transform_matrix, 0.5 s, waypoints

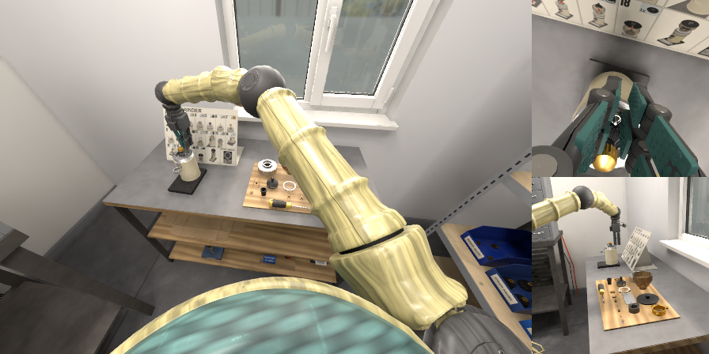R 930 163 180, 0 -1 -100, -43 -90 1, 11. Camera 129 -21 666, 69 -18 -70, -26 -97 0
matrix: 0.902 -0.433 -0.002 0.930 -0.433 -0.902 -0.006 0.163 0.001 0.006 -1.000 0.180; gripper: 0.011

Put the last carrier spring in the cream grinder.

matrix: 0.905 -0.425 0.001 0.931 -0.425 -0.905 0.002 0.162 0.000 -0.002 -1.000 0.185; gripper: 0.026
